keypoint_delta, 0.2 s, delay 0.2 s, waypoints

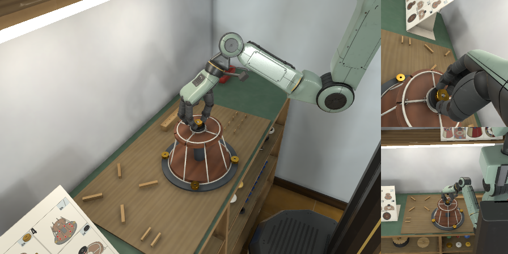R -4 576 731, -1 100 -1, -91 -1 -42, 19, tips 15 36 148, 31 73 150, 7 75 148, -13 51 67. Base. Camera 779, -3 63 77, 100 5 0

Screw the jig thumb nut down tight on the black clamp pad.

R499501499490499485511500521t511531489i497484495m501490495r500500500 B500500500
